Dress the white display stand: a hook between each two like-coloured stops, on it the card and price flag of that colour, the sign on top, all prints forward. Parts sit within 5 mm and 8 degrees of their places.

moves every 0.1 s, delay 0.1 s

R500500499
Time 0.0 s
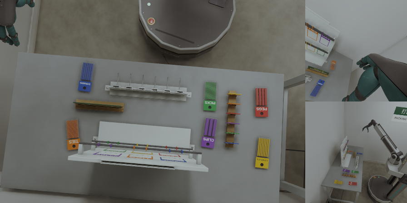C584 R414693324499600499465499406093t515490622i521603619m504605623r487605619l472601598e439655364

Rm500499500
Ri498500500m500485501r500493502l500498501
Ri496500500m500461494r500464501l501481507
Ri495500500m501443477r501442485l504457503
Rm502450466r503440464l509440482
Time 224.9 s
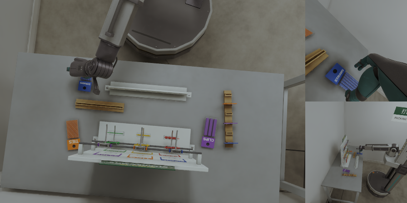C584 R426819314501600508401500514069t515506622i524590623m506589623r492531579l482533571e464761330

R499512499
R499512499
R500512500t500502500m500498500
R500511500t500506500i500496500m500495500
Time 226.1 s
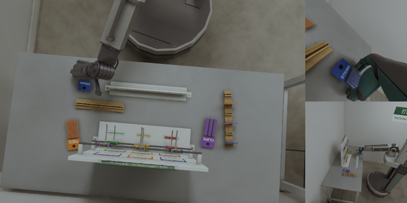C584 R426827314501600508401500514054t515510622i524579623m506579623r492531579l482533571e463768330

Rt501514498i500497500m500497499r500499496l501499496
Rt501513498i499494500m500494499l502499496
Rt500512498i499492499m500492498r500499496l502499496
R500499499i499491499r500499496l502500496
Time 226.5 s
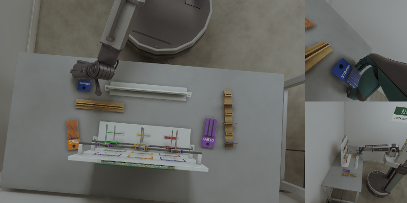C584 R426827314501600508401500514052t515513622i524580623m506580623r492530575l483532567e463768330

R500494499r500499496l501499496
R500488499m500492499r500499496l501499496
R503481498499500500500r500499496l500499496
R509475496496500501500r500499496
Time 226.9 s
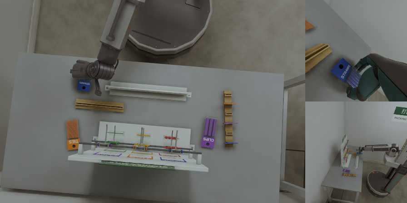C584 R427823313501600508401500514051t515513622i524579623m506579623r492529571l484530561e464763330

R520470491490500502500t501513498r500499496l500500498
R530467486486500502500r500499496l500501498
R536469485483500503500
R538470483482500503500
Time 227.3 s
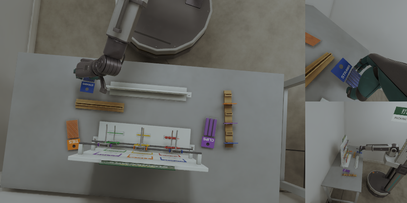C584 R437810308498600492401499514051t515513622i524579623m506579623r492528567l483531558e477752335

R538472483482500502500t500513498i500493500r500501498
R538472482481500502500
R539473482481500503500
R539474482482500503500r500501497l501500500
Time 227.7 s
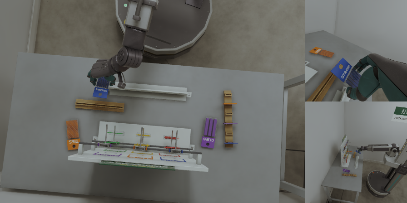C584 R454797300493593464401498515051t515513622i524579623m507579623r492528565l483531557e493745341

R538473482482499502500
R538473481481499502500
R539474481481499502500
R539474481482499502500
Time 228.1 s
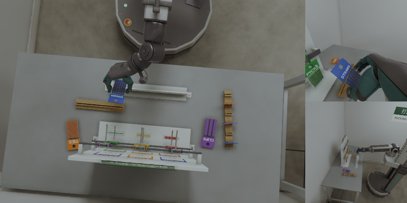C584 R471784291489579440401498515051t515513622i524579623m507579623r492529564l483531556e508742344

R538474481481499501500
R537475481481498501500
R537475482481498501500
R537475482481498501500
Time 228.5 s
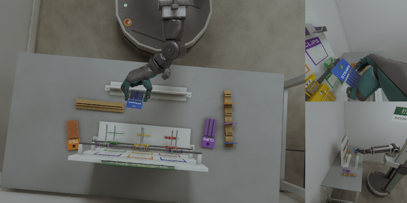C584 R489772282488559420401499514051t515513622i524579623m507579623r492529564l483531556e522740344

R536475481481498501500
R535476480482498501500
R535476479481498501500t502513498
R534477479481498501500
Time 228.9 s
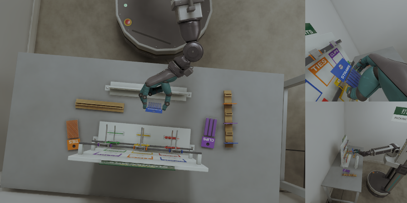C584 R505760273489534407401500511051t515513622i524579623m507579623r492529564l483531556e535741341

R530479477483498501500
R526482476485499502500
R516489479490499501500
R506495484
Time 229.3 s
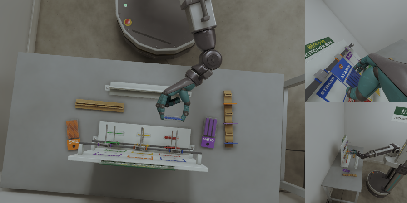C584 R519750263491511401400500510051t516513622i524579623m507579623r492529564l483531556e545744332

R500498492499500500500
hold
hold
hold
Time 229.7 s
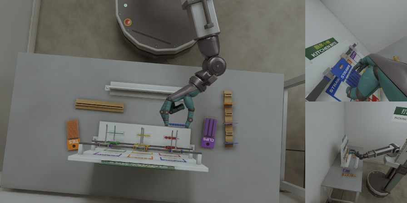C584 R519749260491508401400501509051t516513622i524579623m507579623r492529564l483531556e545744330

R499500499
R499500497
R498500493500500501500
R497501490500500502500
R497501488
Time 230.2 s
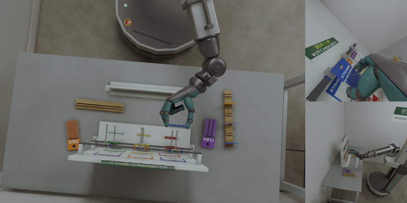C584 R519749258491508401400499509051t516513622i524579623m507579623r492529564l483531556e545744328

R498501489
R498503490
R498505492
R498505493
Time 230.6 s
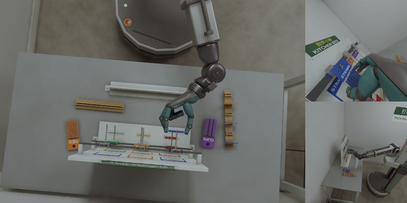C584 R519750253491508401400499509051t516513622i524579623m507579623r492529564l483531556e545745324

R498503495
hold
hold
Rt500513498
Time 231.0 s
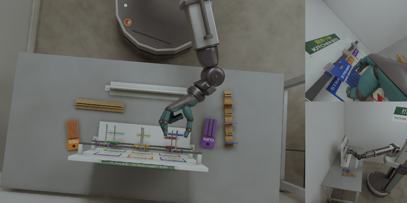C584 R519752251491508401400499509051t516513622i524579623m507579623r492529564l483531556e545746322

hold
R498500497
R498500492501500500500
R498501490t500506499i499496500m500496499r500500499
R498502493t501500500i500501500m500499500r500499500
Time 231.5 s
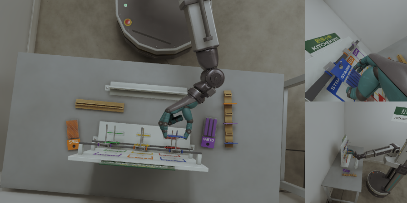C584 R518752249490509401400499509052t515513622i524580623m507579623r493529564l483531556e545746320

R499502496t500499500m500501500r499500500
R499501498t500499500r500500499
Rt500499500i500501500m500501500r500501499
Rt500499500m500501500
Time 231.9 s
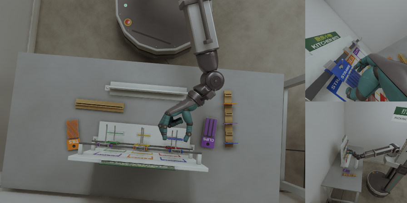C584 R518753248490509401400498509055t516511623i524581623m507581623r493529564l483531557e545747319

R499500500t500495500i500505500m500505500r500500501l500500501
Rt500493500i500507500m500509500r499499505l499500502
Rt500495500i500507500r499499506l499500508
Rt500499500m500504500r499502508l500499508
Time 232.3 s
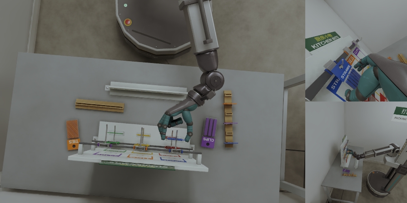C584 R518753248491509401400498509069t515505623i524588623m507589623r492528569l482531560e545747319

Rr500501505l500500507
R499500503r500501503l500500505
R499500509r500501503
R499500517l500501502
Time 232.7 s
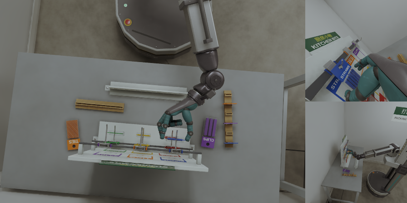C584 R518753250491509401400498509069t515505623i524590623m507590623r492530575l482531567e545747321

R499500524501500500500r500501502l500501502
R490503524504499500500l500501502
R474507519508499499500l500501502
R461510512513499498500r499500501l500501502
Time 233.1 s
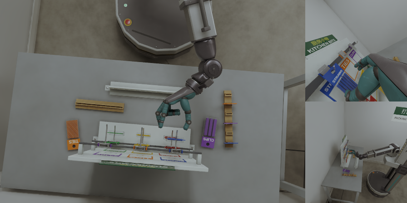C584 R514754260492515402400498508069t515505623i524590623m507590623r492531577l482532569e540745331

R453513507516498498500
R448514504516498499500
R448514502516498499500
R448515501516498499500
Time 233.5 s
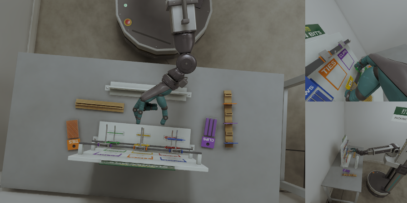C584 R492761262495538408400499505069t515505623i524590623m507590623r491531579l482532570e521741333

R448516500515499499500
R449517499515499499500
R448518499515498500500
R449519498515498500500
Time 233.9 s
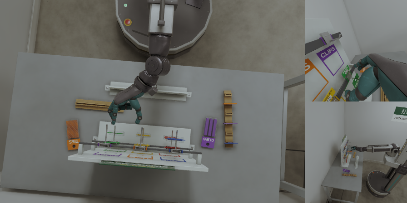C584 R473769262498556417400500502069t515505623i524590623m507590623r491531579l482532570e506739330

R450520496515498499500
R451522495515497499500
R452525494515497499500
R454527491515497499500
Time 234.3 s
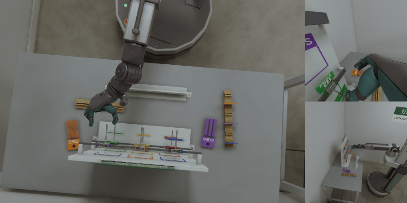C584 R449780261503575434400502497069t515505623i524590623m507590623r491531579l482532570e481741321

R456529489515497499500
R458531488515497499500
R460532486515497499500
R461534485514497499500
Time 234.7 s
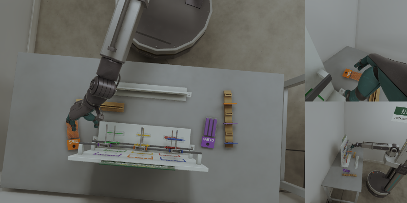C584 R430794256508588453400505493069t515505623i524590623m507590623r491531579l482532570e463746308

R461535485514497499500
R465535486513497499500
R470535488512497499500
R479530491508498499500
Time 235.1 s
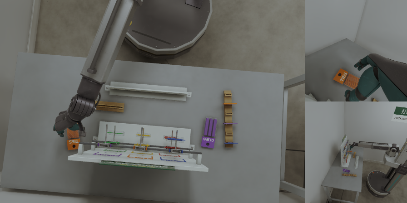C584 R415810251512595471401509489069t515505623i524590623m507590623r491531579l482532570e447756294

R489521495504499500500
R496512499
R499505500
R500500500500500500500
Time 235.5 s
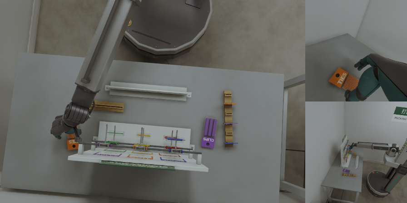C584 R412817250513596475401510489069t515505623i524590623m507590623r491531579l482532570e444761291

R500499500
hold
R500503500
R501507500500501499500
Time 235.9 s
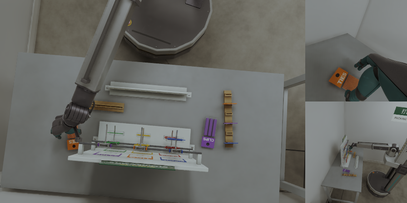C584 R412817250513596475401510489069t515505623i524590623m507590623r491531579l482532570e444762291

R501510500
R500512501
R500513501
R500513500
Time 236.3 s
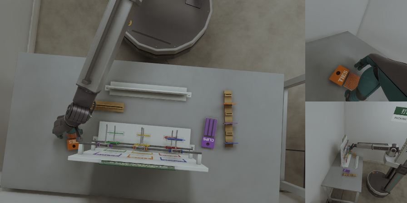C584 R413822250513596475401511489069t515505623i524590623m507590623r491531579l482532570e444766291

R500511500t500503499i499498500m500497499
R499509500t500505499i499496500m500495499
R499507500i500495500m500495500
Rt499503500i500495500m500495500
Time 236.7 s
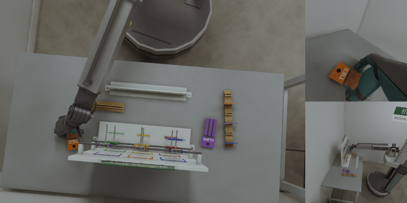C584 R412826250513596475401511489061t516509622i523586623m507586622r491531579l482532570e444769291

Ri500494500m499495501
Rt500502500i500494500
Rt500503500i500494500m499495500
Rt500499500i500499500
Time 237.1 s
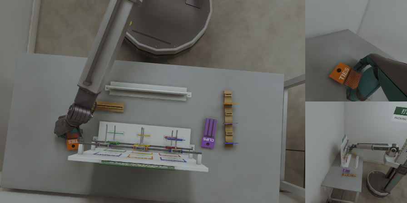C584 R412826250512596475401510489056t515511622i524580623m507584623r491531579l482532570e444769291

Rm500495500
hold
Rm500496500
Rm499495500
hold
R501500500m499501500
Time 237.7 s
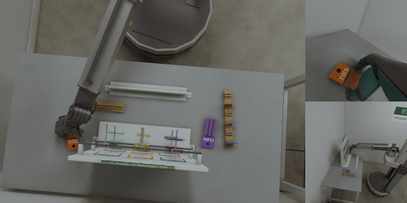C584 R412826250512596475401510489055t515510622i524580623m507580622r491531579l482532570e444769291

R501494500t500506500i500497500m500499500r500500498l501500500
R502486501499501500500t500511499i500495500m500497500r501499496l501500497
R504479504497501500500t501513499i499493500m500494499l502499496
R510474510493502501500t501511499m500493499r500499496l502499496
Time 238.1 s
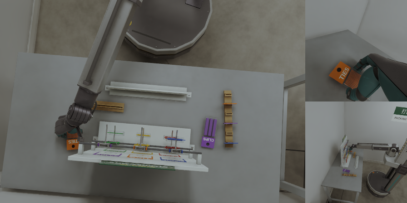C584 R413822250512596474401510490053t515512622i524580623m507580623r491531576l482532568e445765292

R519472517488504502500t501512498i499491499m500491498r500499496l502499496
R526473522485504502500r500499496l501499496
R528474523483504503500m499493499r500499496l501499496
R528476522483504503500r500499496l501499496
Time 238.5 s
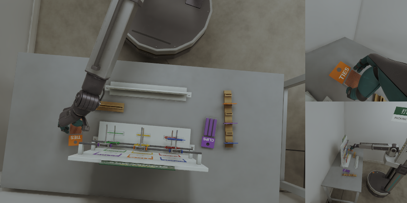C584 R422810258507589456400505494052t515512622i523579623m507579623r492529572l484530563e458759309

R528477520483504502500r500499496
R529476518483504501500t500512498r500499496l500500498
R531475516483504501500r500499496l500501499
R530475514483503501500
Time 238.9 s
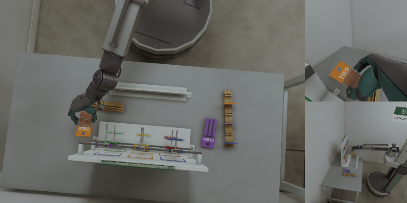C584 R435798266501575434400501499052t515513622i523579623m506579623r492528568l484530559e473756326

R530476511484502500500r500500497l500501499
R529477508484502500500
R528477505484502500500
R528477504485501499500
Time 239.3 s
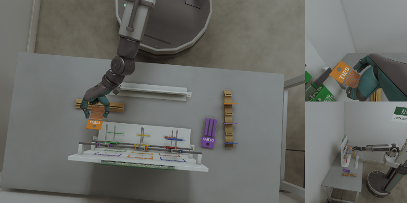C584 R448787270497556417400499503052t515513622i523579623m506579623r492528566l483531557e486754336

R528477503485501499500r500501498
R529476502484501499500
R531476501483500499500
R531476501483500500500
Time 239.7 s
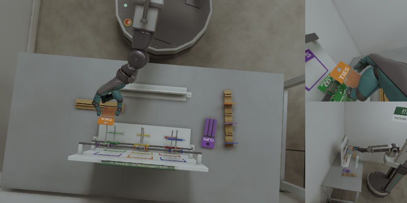C584 R462775270496536407400501504052t515513622i523579623m506579623r492529565l483531557e497753341

R531476501482499500500
R531477500481499499500
R530477498481499499500
R528478496481499500500
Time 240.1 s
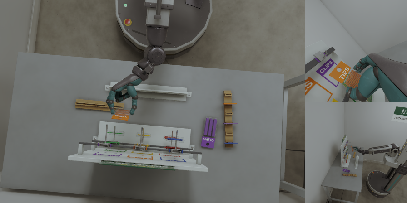C584 R476764271497509400400502503052t515513622i523579623m506579623r492529565l483531557e508754343

R527479494482498501500
R525481491483498501500
R521484488484499500500
R515489487488499500500
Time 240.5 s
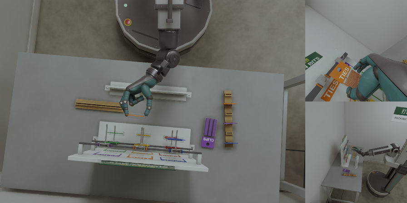C584 R488753268499483402400501501052t515513622i523579623m506579623r492529565l483531557e517757338

R508494486493499501500
R502497489
R499500495499500500500
hold
